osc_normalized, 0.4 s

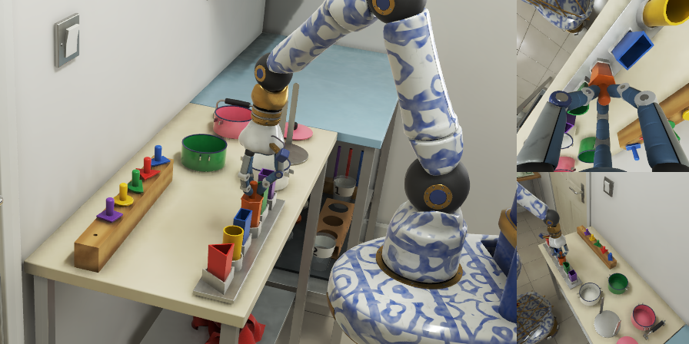R 337 -254 122, 6 0 -100, 98 -21 6, 10, tips 0 -13 147, 13 8 146, -10 5 146. Base. Camera 612 1194 885, -17 -88 -44, -98 14 10

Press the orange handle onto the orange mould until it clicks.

[-0.001, 0.000, -0.073, 0.000, 0.000, 0.000, 1.00, 0.006, 0.000, 0.001, -0.001, 0.014, 0.008, 0.005, 0.000, -0.004, 0.000, 0.000, 0.000]
